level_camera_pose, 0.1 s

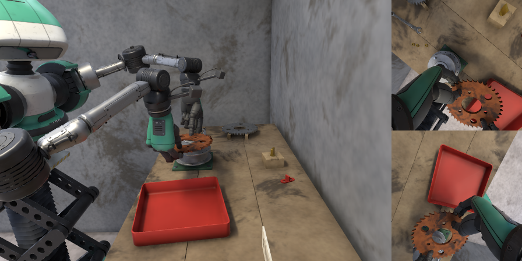R -70 290 710, 22 67 71, -20 74 -64, 6, tips 15 39 123, 24 61 125, 7 60 126, -10 42 56, -22 41 51. L -33 288 831, -22 67 -71, -20 -74 -64, 6, tips 16 -43 123, 24 -64 125, 7 -64 125, -10 -43 56, -22 -42 51. Base. Camera 1249, -2 32 95, 100 7 0
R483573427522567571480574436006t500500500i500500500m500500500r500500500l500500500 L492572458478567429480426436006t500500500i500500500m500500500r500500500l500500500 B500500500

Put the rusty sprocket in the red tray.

R480572413528567568474574438000t501508497i499495499m499492496l501500500 L492572443472567431475426438000t501493498i499506499m500505498l501500500
